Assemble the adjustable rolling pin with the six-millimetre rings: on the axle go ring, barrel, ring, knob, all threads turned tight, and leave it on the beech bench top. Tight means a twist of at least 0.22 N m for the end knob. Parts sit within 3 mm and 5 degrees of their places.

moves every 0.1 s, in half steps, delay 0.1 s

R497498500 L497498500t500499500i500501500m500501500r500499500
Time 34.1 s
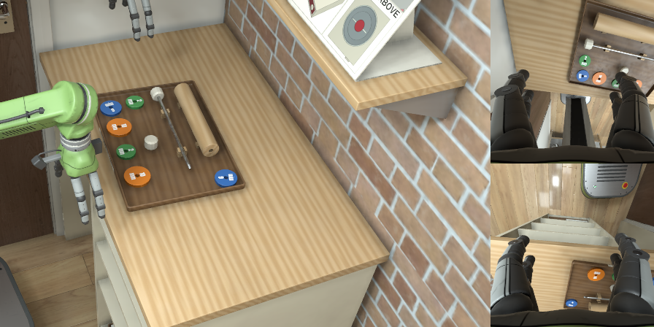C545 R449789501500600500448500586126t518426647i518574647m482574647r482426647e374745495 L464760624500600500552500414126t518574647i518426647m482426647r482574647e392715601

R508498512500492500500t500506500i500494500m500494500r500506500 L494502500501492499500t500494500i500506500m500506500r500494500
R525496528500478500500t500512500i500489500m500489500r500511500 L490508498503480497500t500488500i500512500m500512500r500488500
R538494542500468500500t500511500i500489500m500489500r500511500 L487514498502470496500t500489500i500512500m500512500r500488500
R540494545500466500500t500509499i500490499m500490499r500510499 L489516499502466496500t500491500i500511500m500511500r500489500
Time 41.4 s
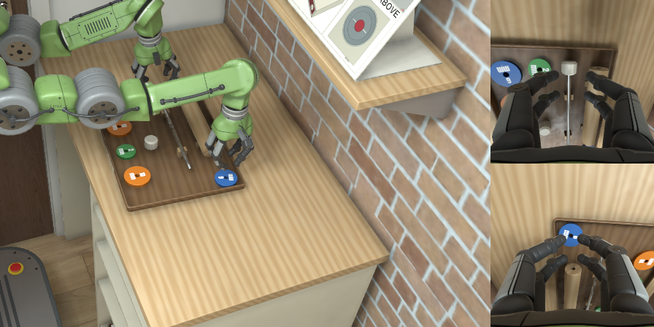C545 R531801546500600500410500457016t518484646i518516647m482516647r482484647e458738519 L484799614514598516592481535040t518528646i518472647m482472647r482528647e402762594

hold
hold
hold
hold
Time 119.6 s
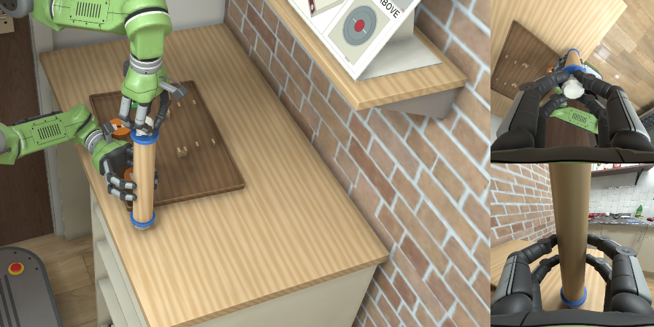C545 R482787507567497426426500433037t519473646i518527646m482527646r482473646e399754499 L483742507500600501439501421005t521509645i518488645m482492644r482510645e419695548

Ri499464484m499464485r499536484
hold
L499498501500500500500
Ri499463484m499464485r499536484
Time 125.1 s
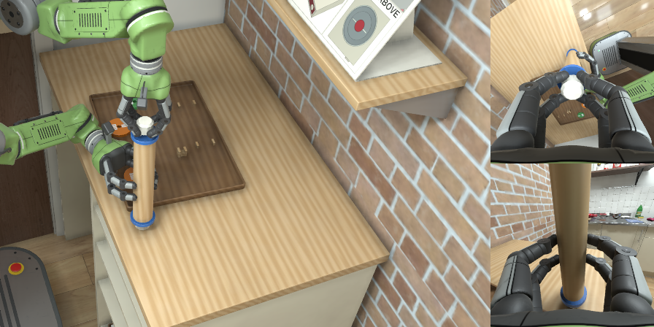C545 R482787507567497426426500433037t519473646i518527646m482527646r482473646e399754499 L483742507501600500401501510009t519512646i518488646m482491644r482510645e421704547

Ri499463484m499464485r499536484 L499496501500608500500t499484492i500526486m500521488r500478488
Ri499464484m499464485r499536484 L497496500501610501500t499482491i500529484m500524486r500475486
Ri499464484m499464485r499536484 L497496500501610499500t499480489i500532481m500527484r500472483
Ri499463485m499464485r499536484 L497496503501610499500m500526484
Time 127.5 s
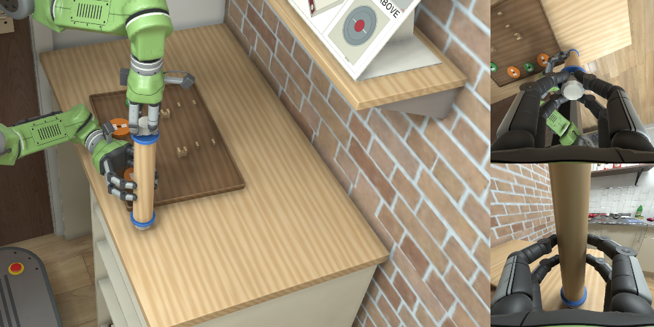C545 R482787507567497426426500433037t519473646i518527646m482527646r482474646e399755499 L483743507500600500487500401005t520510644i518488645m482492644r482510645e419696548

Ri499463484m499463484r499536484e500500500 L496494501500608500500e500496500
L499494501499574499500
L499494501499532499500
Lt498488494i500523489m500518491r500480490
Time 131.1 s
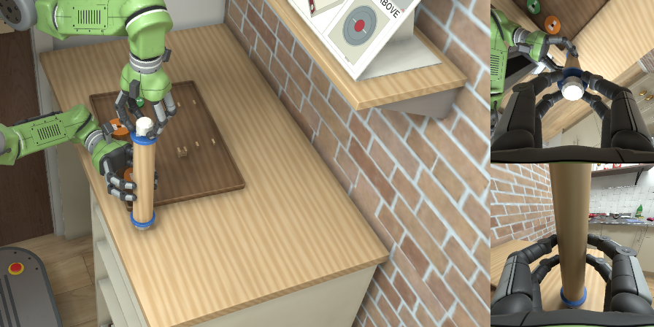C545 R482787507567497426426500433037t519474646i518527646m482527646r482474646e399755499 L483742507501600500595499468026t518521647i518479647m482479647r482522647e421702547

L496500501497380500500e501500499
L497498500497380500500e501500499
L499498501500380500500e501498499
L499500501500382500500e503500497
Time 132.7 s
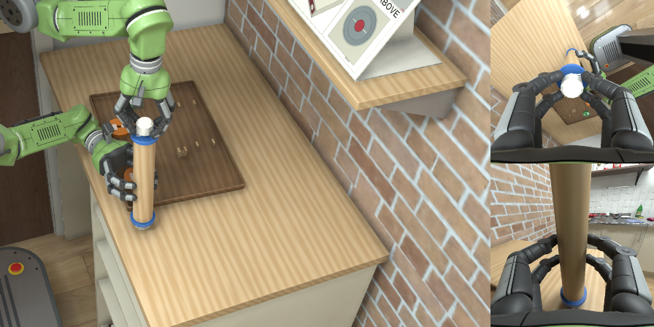C545 R482787507567497426426500433037t519474646i518527646m482527646r482474646e398755498 L483742507501600500400501502026t518521647i518479647m482479647r482522647e421703547

L496500501500472500500
hold
hold
hold
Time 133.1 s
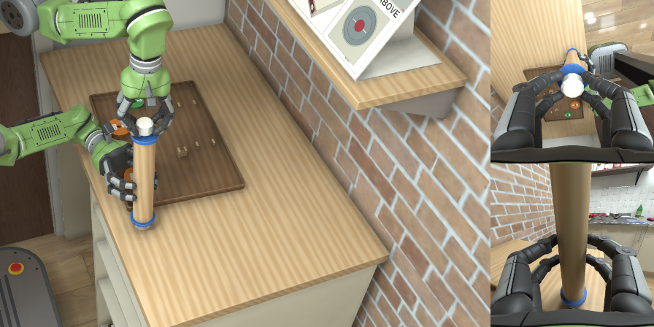C545 R482787507567497426426500433037t519474646i518527646m482527646r482474646e398755498 L483742507501600500402501481026t518521647i518479647m482479647r482522647e421705546

L499498501
L499498501500502500500t500495500i500505500m500505500r500495500
L499498501500504500500i500510500
L497500500500504500500t500495500i500505500m500505500r500495500
L497498500500504500500t500499500i500501500m500505500r500495500
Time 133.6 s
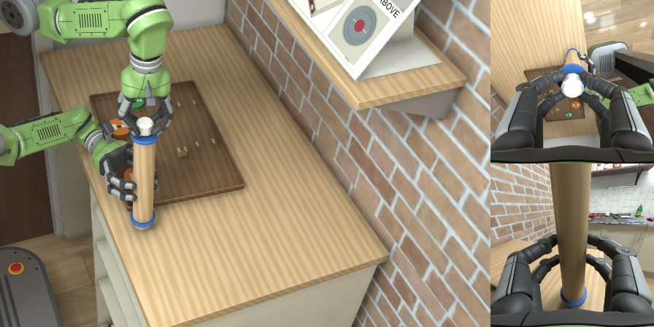C545 R482787507567497426426500433037t519474646i518527646m482527646r482474646e398755498 L483742507501600500402501483018t518518647i518484647m482483647r482518647e421705546

L497498503500506500500i500499500m500505500r500495500
L497498503500508500500t500495498i500508497m500505498r500494498
L499500501500516500500t500488495i500517493m500513494r500487494
L499500501500526500500t500486494i500521491m500516492r500484492
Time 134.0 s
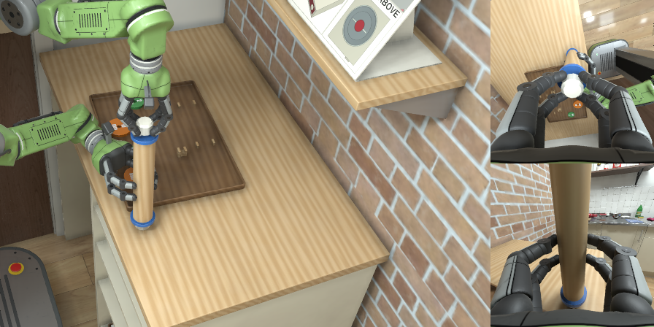C545 R482787507567497426426500433037t519474646i518527646m482527646r482474646e398755498 L483742507500600500401500488015t518516646i518485646m482488646r482512646e421704546

L499498501500550500500t500485494i500522490m500518491r500481491
Re500502500 L497496503500580500500t500483492i500525487m500519490r500479489e493480504
L496496501500602500500m500516492r500482491
L496496501501608499500t499482492i500528486
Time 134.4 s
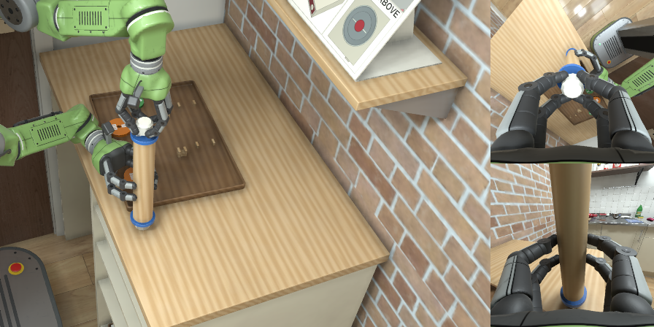C545 R482787507567497426426500433037t519474646i518527646m482527646r482474646e398755498 L483742507500600500405500532011t520513645i518486646m482494643r482506643e421703547

L497496500501610499500t498480490i500531483m500517491r500482490
L497496500500610500500t498478488i500534480m500520488r500479487
L499496501500610500500t498477488i500535479m500521488r500477487
L499496501501608499500i500534480m500520488r500478487
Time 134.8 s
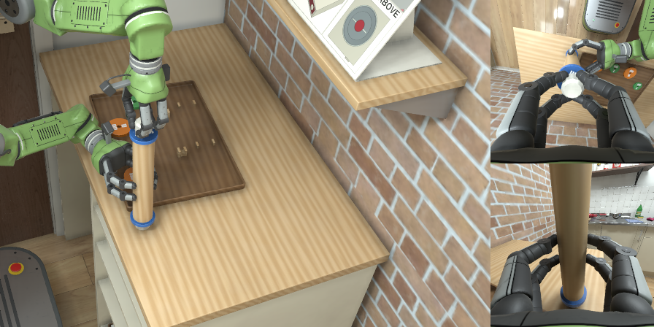C545 R482787507567497426426500433037t519474646i518527646m482527646r482474646e398755498 L483742507501600500456500590010t520513645i518487646m482495643r482506643e420699547

L497496503501608499500t498478489m500519489r500479488e500492500
L496496501501610499500i501533481r501480488
L497496503500610500500t498479489m501518490r501481489e500494500
Re501496501 L499496501503610500500i501532482m501517491r501481489e501500499
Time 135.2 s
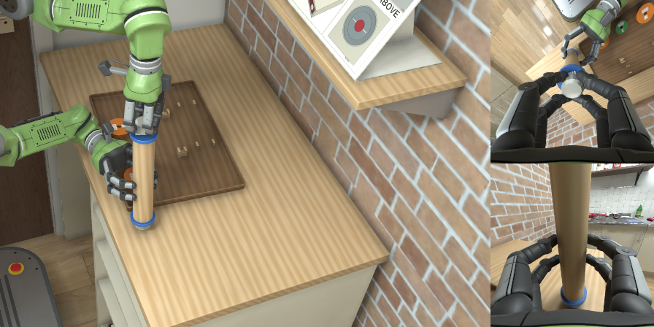C545 R482787507567497426426500433037t519474646i518527646m482527646r482474646e398756498 L483742507501600500533500594010t520512645i518486646m482495643r482506643e419697548

L499496501501610499500t498480489i501532482m501516491r501482490e504506496
L496496501501610499500
L497496503500608500500i501532482m501516491r501483490e499492501
L497496503503610500500i501532482m501515492r501483490e500496500
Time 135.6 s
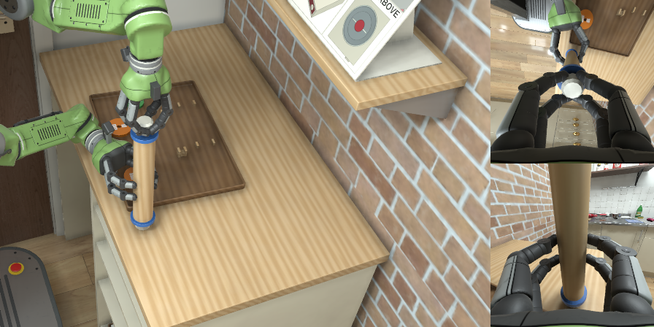C545 R482787507567497426426500433037t519474646i518527646m482527646r482474646e398755499 L483742507501600500590499543010t520513645i518486646m482495643r482506643e419697548

L497496503503610500500e501498499
L499496501501610499500i501532482m501515492r501483490e500498500
L499496501500608500500i501532482m501515492r501483491e501498501
L497496503501608499500i501532482m501515492r501483491e501498499
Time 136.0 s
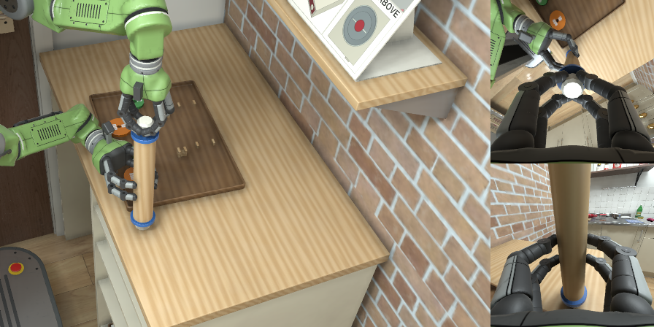C545 R482787507567497426426499433037t519474646i518527646m482527646r482474646e398756498 L483742506501600500594499466010t520513645i518486646m482495643r482506643e419696548

L497496503501610499500i501532482m502515493r501483491e501498499
L497496503501610499500i501532482m502515493r502483491e501498499
L497496503501610499500i502532482m502515493r502483491e500498500
L499496501501610499500i502532482m502514493r502483491e500498500
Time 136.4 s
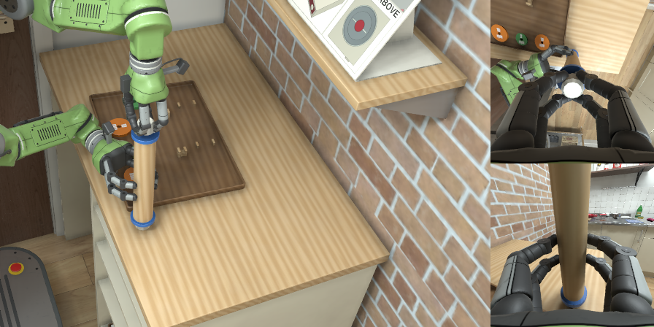C545 R482787507567497426426499433037t519474646i518527646m482527646r482474646e398756498 L483742507501600500542500409010t520513645i518486646m482495643r482506643e419696548

L499496501501610499500i502532482m502513493r502484491e500498500
L499496501501610499500t497480489i502532482m502513493r502484491e500498500
L499494501501610499500i502532482m502513493r502484492e500498500
L499494501500610500500i502531482m502513494r502485492e501498499
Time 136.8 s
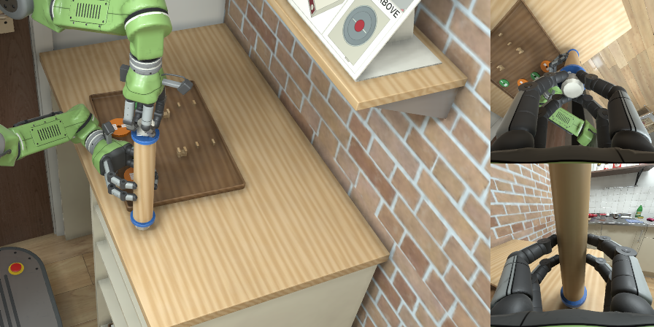C545 R482787507567497426426500433037t519474646i518527646m482527646r482474646e398756498 L483742507501600500474500403010t520513645i518486646m482495643r482506643e419696548

L499494501500586500500i502532482m502513494r502484492
L497494503500544500500t498479489i502532482m502513494r502484492
Lt498482490i502529484m502509495r502488494
Lt498485493i502524488m503504498r503494497
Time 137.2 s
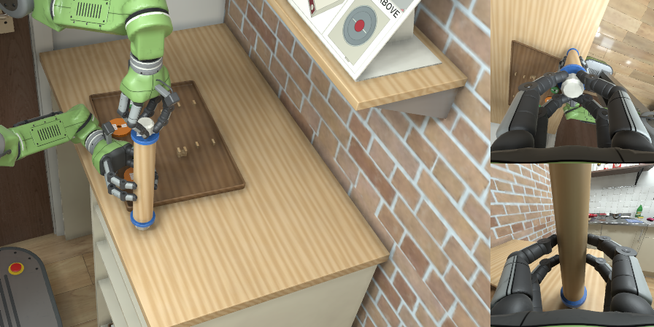C545 R482787507567497426426500433037t519474646i518527646m482527646r482474646e398756498 L483742507500600500424500435010t520513645i518486646m482495644r482506644e419695548

Li502523488m503503498r503494497
Lt499492497i501512495m501502499r501497499
L497496500499498499500t500499500i500501500m500501500r500499500
L497496500499494499500t500501500i500499500m500501500r500500499
L499496501500492500500i500499500m500499500r500501500
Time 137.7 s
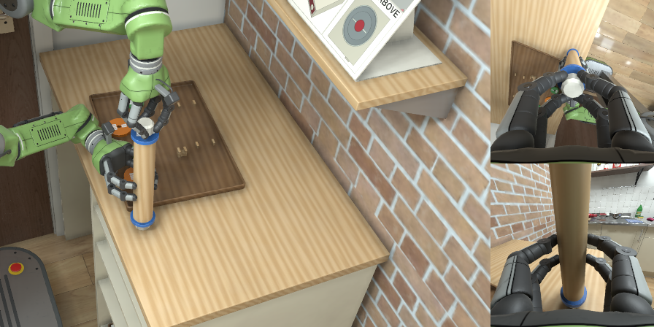C545 R482787507567497426426500433037t519474646i518527646m482527646r482474646e398756498 L483742507501600500425501434014t520515646i518485646m482494644r482507644e419695548

L497498503500486500500t499501499i500499499m500498499r500502499
L497498503500478500500t499501499i500498499m500497499r500502499
L496498501500454500500t499505500i500495500m500489501r500511501
L497498500500418500500t499505500i500494501m500486503r500514503
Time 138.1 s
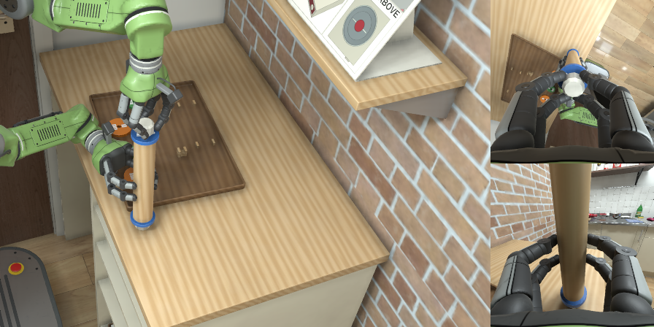C545 R482787507567497426426500433037t519474646i518527646m482527646r482474646e398756498 L483742507501600500432501427019t520518646i518483646m482492644r482508644e419696548

L497500500500392500500t499505500m500489503r500515503
L499500501500382500500t499501500i500499500m500495501
L499500501499382499500t500498500r500502500
L499500501499380499500i500501500r500498500e503514497
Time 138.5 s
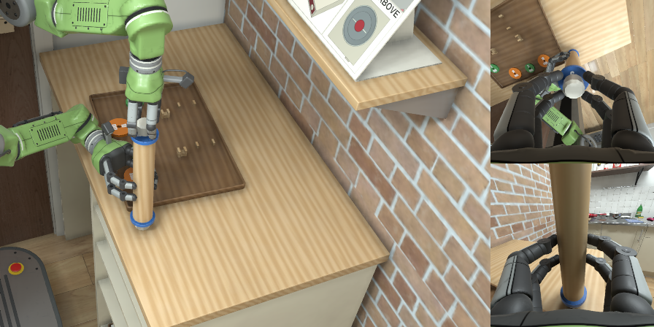C545 R482787507567497426426500433037t519474646i518527646m482527646r482474646e398756498 L483742507501600500506500400029t518523646i518478647m482479646r482524646e420700547

L496500501500380500500e500502500
L497498503499382501500e500496500
L499498501499382499500e500500500
L499500501500380500500e500500500
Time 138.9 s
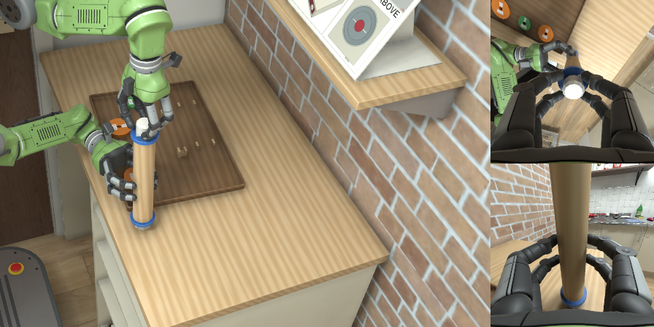C545 R482787507567497426426500433037t519474646i518527646m482527646r482474646e398755498 L483742507501600500580499439026t519521646i518479647m482479646r482521646e420701547

L497500500500382500500e500498500
L499498501500382500500e500500500
L497498500499382499500e500502500
L497500500497380500500e500500500
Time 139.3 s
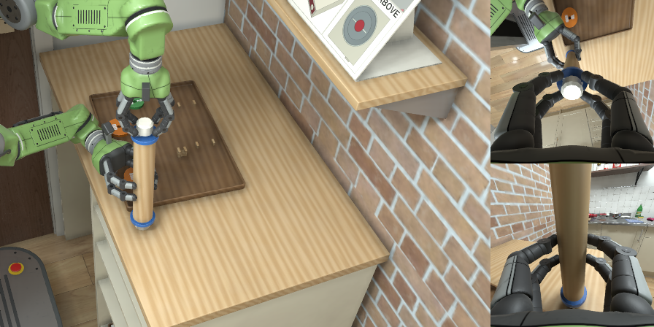C545 R482787507567497426426500433037t519474646i518527646m482527646r482474646e398755498 L483742507501600501598499521026t519521646i518479647m482479646r482521646e420702547

L497498500497380500500
Re501502501 L497500503500380500500e503500500
L499500501500382500500e501496499
Re501498501 L499498501499382501500e500498500
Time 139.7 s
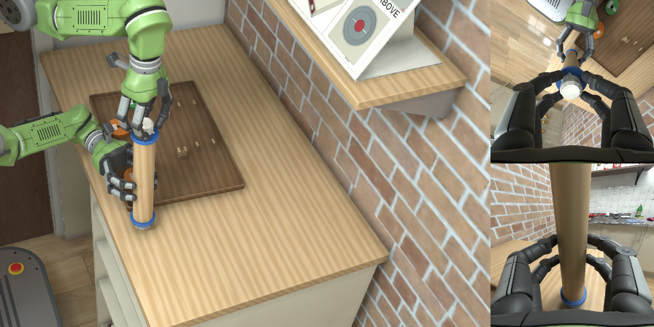C545 R482787507567497426426500433037t519474646i518527646m482527646r482474646e398756498 L483742507501600500547499588026t519521646i518479647m482479646r482521646e420702547

L499498501497382500500e503502500
L497498503499380499500e500500500
L496500501500380500500e501502499
L497500500500382500500e503502497
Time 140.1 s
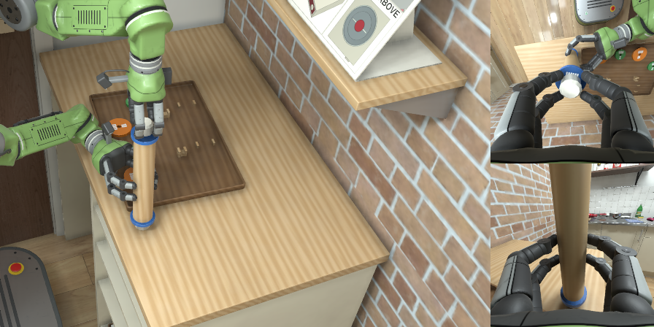C545 R482787507567497426426500433037t519474646i518527646m482527646r482474646e398755498 L483742507501600500464500593026t519521646i518479647m482479646r482521646e421702547

L497500500499382499500e501500499
L499498501499380499500e500496500
L497498503497380500500
L497500503497382500500
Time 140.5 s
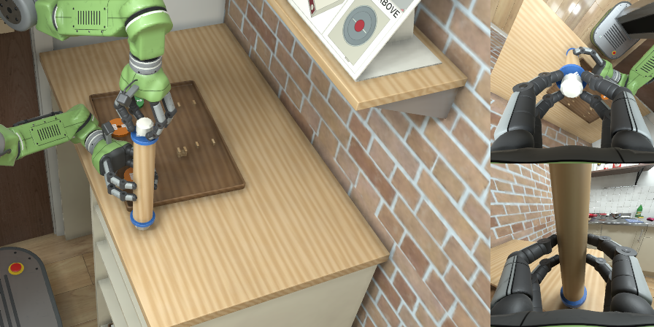C545 R482787507567497426426500433037t519474646i518527646m482527646r482474646e398755498 L483742507501600500410501544026t519521646i518479647m482479646r482521646e420702547

L499498501500408500500
L499498501500452500500
hold
hold
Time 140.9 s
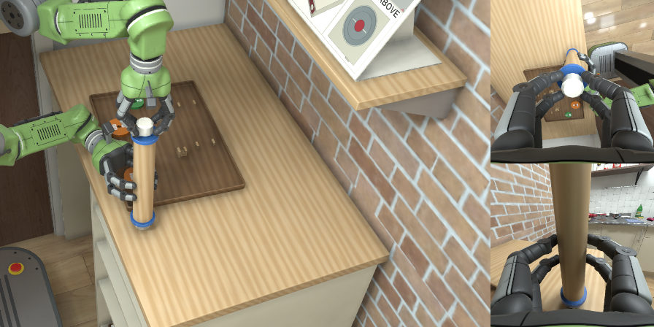C545 R482787507567497426426500433037t519474646i518527646m482527646r482474646e398755498 L483742507501600500402501481026t519521646i518479647m482479646r482521646e421705546

hold
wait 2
L499504501
hold
hold
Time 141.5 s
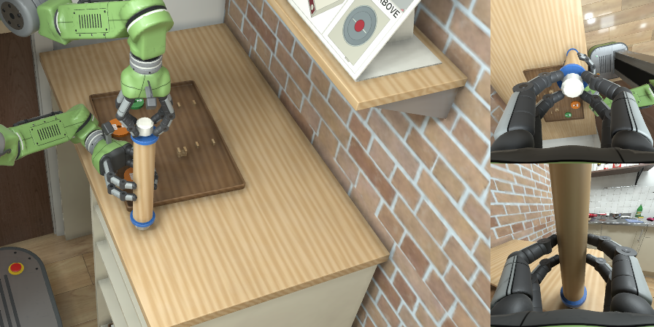C545 R482787507567497426426500433037t519474646i518527646m482527646r482474646e398755498 L483742507501600500402501481026t519521646i518479647m482479646r482521646e421705546

hold
L497500500500502500500t500496500i500504500m500503500r500496500
L497500500500504500500i500505500m500509500r500490500
L499498501500504500500t500496500i500505500r500495500
L497498503500504500500t500496500i500505500m500504500r500495500
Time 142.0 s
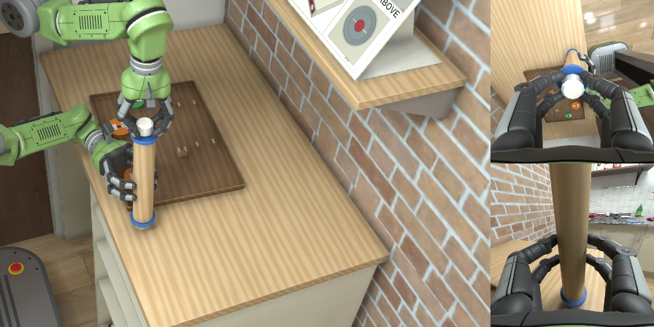C545 R482787507567497426426500433037t519474646i518527646m482527646r482474646e398755498 L483743507501600500402501483020t519518646i518482647m482482646r482518647e421706546

L497498503500506500500t500498500i500505500m500503500r500497500
L499498501500510500500t500496499i500507498m500505498r500494498
L499498501500522500500t500490496i500516493m500514494r500485494
Re500502500 L499500501501538499500t500487494i500519491m500517492r500482492e496488501
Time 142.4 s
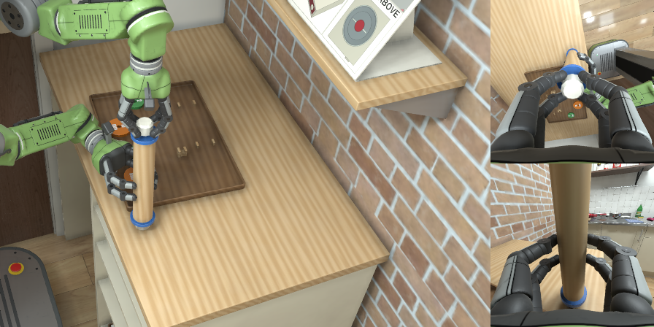C545 R482787507567497426426500433037t519474646i518527646m482527646r482474646e398755499 L483743507501600500401501487015t519516647i518485647m482488646r482513647e421705546

L496498501501566499500t499486493i500521489m500517492r500482491
L496498501500592500500t499484493i500524488m500518491r500482491
L499498501500606500500
L499496501500608500500t499482491i500528485m500520489r500480489
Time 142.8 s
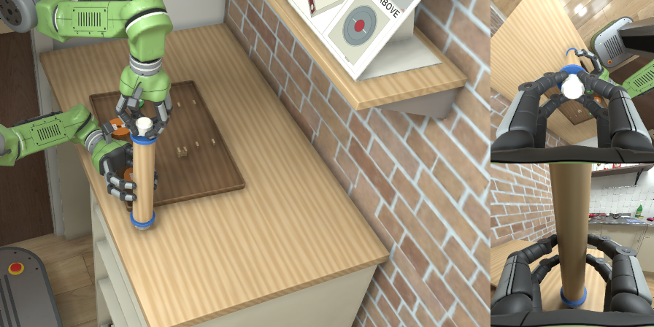C545 R482787507567497426426500433037t519474646i518527646m482527646r482474646e398755498 L483743507501600500405501532011t519514646i518486646m482493644r482508644e420703547

L497496500500610500500t499480490i500531483m500521488r500478487
L496496501501610499500t499478488i500533480m500523486r500475485
L497496503501610499500r500476485
L497496503501610499500t498479489i500532482m500522487r500477486
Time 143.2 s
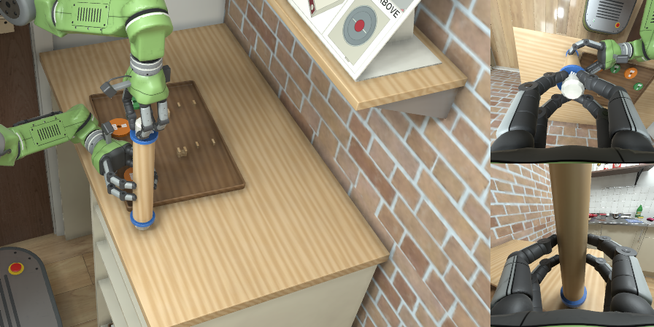C545 R482787507567497426426500433037t519474646i518527646m482527646r482474646e398755498 L483743507501600500456501590010t520513645i518486646m482495644r482507644e420699548

L499496501501608501500e501490499
L499496501503608500500
L499496501501610499500e500496500
L496496501500610500500e500500500
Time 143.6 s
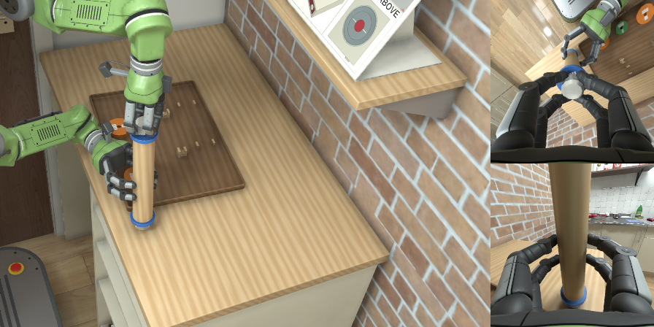C545 R482787507567497426426500433037t519474646i518527646m482527646r482474646e398756498 L483743507501600500533500595010t520513645i518486646m482495643r482507644e419697548

Re501494501 L496496501500610500500i501532481m501521488e503504500
L497496503501610499500e503502497
L497496503501610499500
L497496503501608499500e501494499
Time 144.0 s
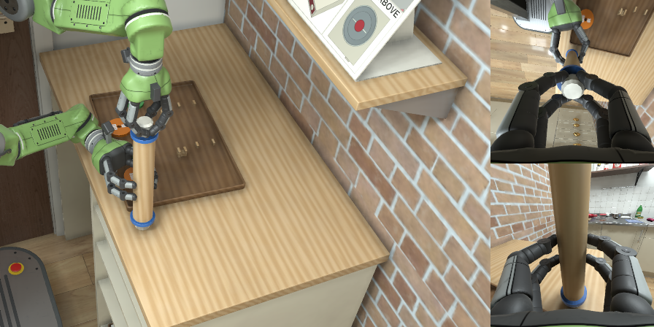C545 R482787507567497426426500433037t519474646i518527646m482527646r482474646e399755499 L483743507501600500591499542010t520513645i518486646m482495643r482507644e419698548

L499496501501608499500e501500499
L499496501501610499500e503500497
L497496503503610500500i501532481m501520489r501478488e501496499
L497496503503610500500e501496499
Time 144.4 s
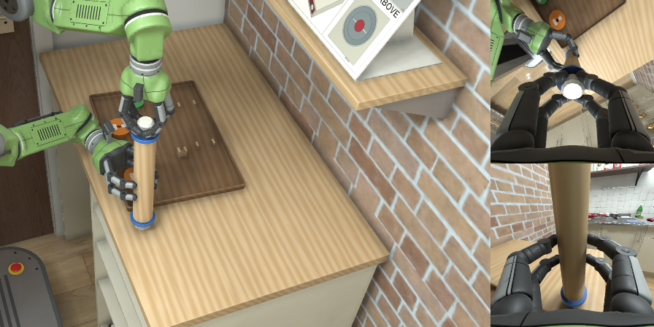C545 R482787507567497426426499433037t519474646i518527646m482527646r482474646e398756498 L483743507501600500594499466010t520513645i518486646m482495643r482507644e419697548

L497496503501610499500e501498499
L497496503501610499500e500498500
L499494501501610499500e500498500
L499494501500610500500e501496499
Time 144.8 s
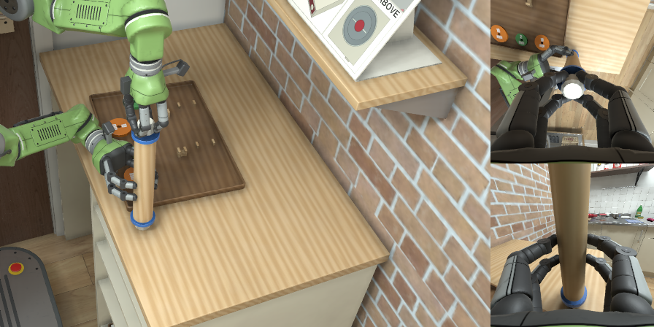C545 R482787507567497426426499433037t519474646i518527646m482527646r482474646e398756498 L483743507501600500541500409010t520513645i518486646m482495643r482507644e419697548

L499494501500610500500e500498500
L499494501501608499500i501532480m501519489r501478487e500500500
Re503494503 L497494503501610499500e500502497
Rt500526490i499463484m499463484r499536484 L497494503500602500500i501532481m501519490r501478488
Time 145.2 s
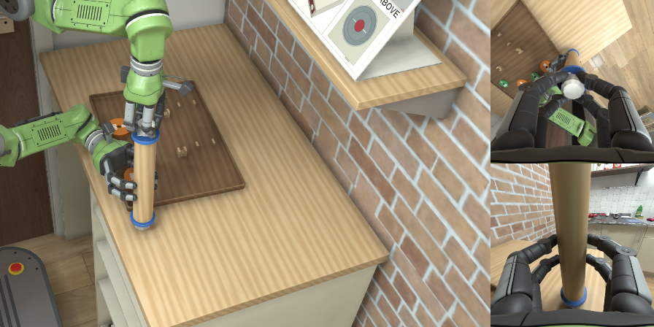C545 R483787507567497426426500433037t519474646i518527646m482527646r482474646e398756498 L483743507500600500464500407010t520513645i518486646m482495644r482507644e419697548

Ri499463484m499463484r499536484 L499494501499566499500i501532481m501519490r501478488
Ri499463484m499463484r499536484 L497494500499526499500i501532481m501519490r501478488
Ri499463484m499463484r499536484 Lt498482490i501529483m501515492r501481490
Lt498486493i501524487m501509495r501488494
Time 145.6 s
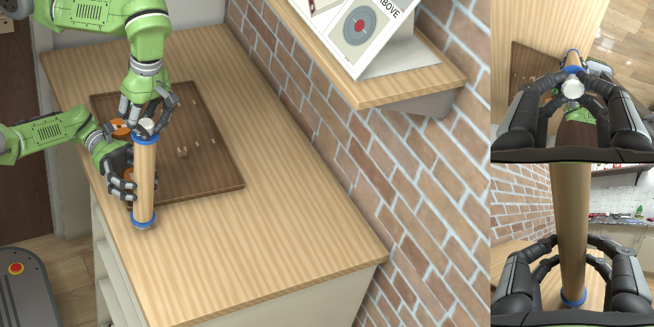C545 R482787507567497426426500433037t519474646i518527646m482527646r482474646e399755499 L483743507501600500424501435010t520513645i518487646m482495644r482507644e419696548

Li501524488m502509496r501488495
Lt498484492i501525486m502510495r502487494
L497492503i501526485m502511494r502486493
L497490503i501526485m502512494r502486493
Lt499482491i501528484m502513493r502484492
Lt499479489i501531481m502517491r502480489
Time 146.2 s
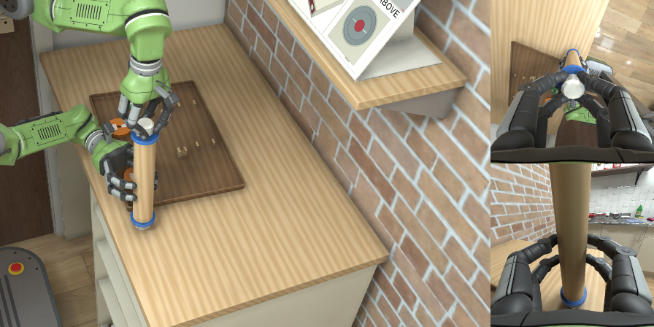C545 R482787507567497426426500433037t519474646i518527646m482527646r482474646e399755499 L483743507500600500424500435011t519514645i518487646m482494644r482507645e419696548

Lt499477488i501534479m502520489r502477487
Lt498476487i501535477m502521488r502476486
L496498501500500500500i501535478m502521488r502476486
Li501534478m502520488r502476486
Lt498477487i502534477m502520488r502477486
Li502534477m502520488r502477486
Li502534478m502520489r502477487
L499496501t499488495i501519491m501511495r501488494
L499492501499498499500t500500501i500501500m500501500r500499500
L499490501499494499500t500501500i500499500m500499500r500501500
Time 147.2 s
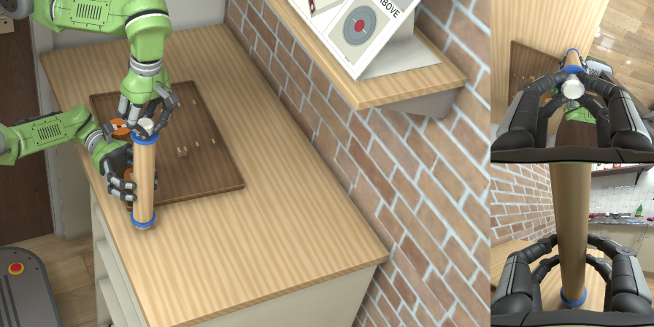C545 R482787507567497426426500433037t519474646i518527646m482527646r482474646e399755499 L483743507500600500424500434011t519513645i518487645m482495644r482507644e419696548

L499492501500492500500t500501500i500499500m500499500r500501500
L497494500500486500500t499501498i500499499m500498499r500502499
L496496501500478500500t499501499i500499499m500498499r500502499
L496498501500454500500t499504500i500495500m500489501r500510501
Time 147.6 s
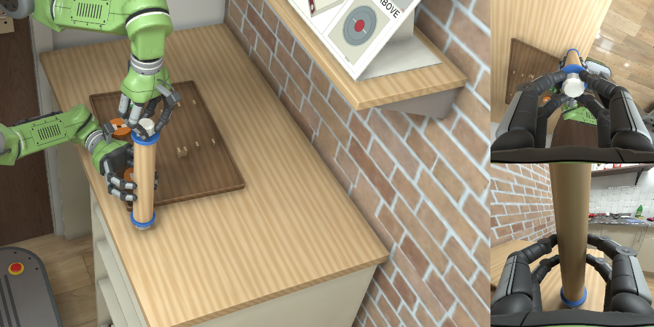C545 R482787507567497426426500433037t519474646i518527646m482527646r482474646e399755499 L483742507500600500429500430018t520517646i518484646m482492645r482509645e419696548

L499498501500418500500t499505500i500494500m500486501r500513501
L499500501500392500500t499505501i500495501m500488502r500513502
L499500501500382500500t500501500i500499500m500495501
L497500500499382499500t500498501m500499501r500501501
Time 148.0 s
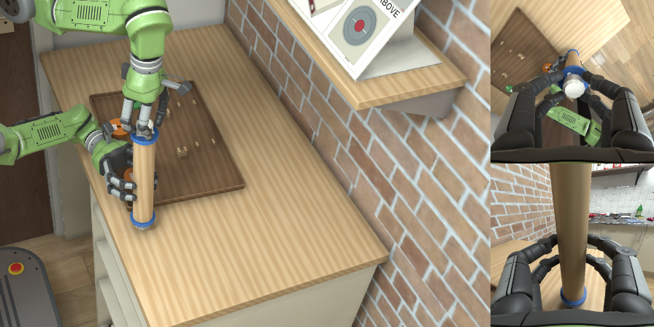C545 R482787507567497426426500433037t519474646i518527646m482527646r482474646e399755499 L483742507501600500474500403028t518523646i518478646m482480645r482521646e420699547

L497500500499382499500t500498500i500501500r500498500e501514499
L496500501500380500500
Re501502501 L497500503500380500500e501498499
L499500501500382500500r500499500e500496500
